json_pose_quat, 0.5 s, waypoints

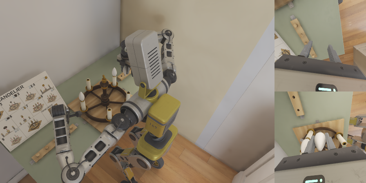R 351 -187 217, 1 -1 -100, -100 -5 0, 33. L 280 380 180, 0 0 -100, -84 55 0, 53. Base. Camera -284 627 1147, 36 -57 -74, -79 -61 8
{"right": {"position": [0.351, -0.187, 0.217], "rotation": [0.000, 0.725, -0.689, 0.004], "gripper": 0.033}, "left": {"position": [0.280, 0.380, 0.180], "rotation": [0.001, 0.477, -0.879, 0.000], "gripper": 0.053}, "base": [0.000, 0.000, 0.000]}

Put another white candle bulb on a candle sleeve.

{"right": {"position": [0.286, -0.039, 0.258], "rotation": [-0.002, 0.778, -0.629, 0.001], "gripper": 0.000}, "left": {"rotation": [0.001, 0.476, -0.879, 0.001]}}
